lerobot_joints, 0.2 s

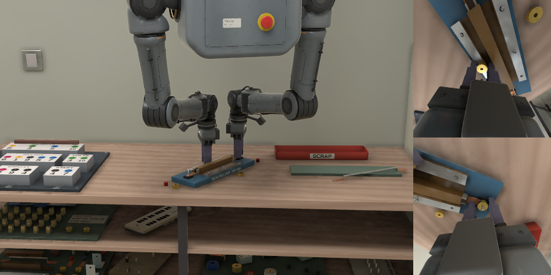R joints 4 -1 -15 83 -3 -87 -48, 441 -140 45, 0 0 -100, 91 -41 0, 32. L joints 6 -4 -35 80 -2 -87 -56, 390 -4 45, 0 0 -100, -100 6 0, 27. Torso joints 635. Base. Camera -1661 488 713, 94 -23 -27, -24 -97 -1
{"right_j1.pos": 4.0, "right_j2.pos": -0.6, "right_j3.pos": -14.7, "right_j4.pos": 83.3, "right_j5.pos": -3.3, "right_j6.pos": -87.2, "right_j7.pos": -47.9, "right_grip.pos": 34, "left_j1.pos": 5.5, "left_j2.pos": -3.8, "left_j3.pos": -35.1, "left_j4.pos": 80.2, "left_j5.pos": -2.1, "left_j6.pos": -86.6, "left_j7.pos": -56.3, "left_grip.pos": 29, "t1.pos": 634.7, "forward.pos": 0.0, "left.pos": 0.0, "turn_left.pos": 0.0}

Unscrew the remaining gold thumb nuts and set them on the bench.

{"right_j1.pos": 4.0, "right_j2.pos": -0.7, "right_j3.pos": -14.8, "right_j4.pos": 83.4, "right_j5.pos": -3.1, "right_j6.pos": -87.3, "right_j7.pos": -47.6, "right_grip.pos": 0, "left_j1.pos": 5.5, "left_j2.pos": -3.7, "left_j3.pos": -35.1, "left_j4.pos": 80.2, "left_j5.pos": -2.1, "left_j6.pos": -86.6, "left_j7.pos": -56.3, "left_grip.pos": 0, "t1.pos": 634.7, "forward.pos": 0.2, "left.pos": -0.1, "turn_left.pos": 0.0}
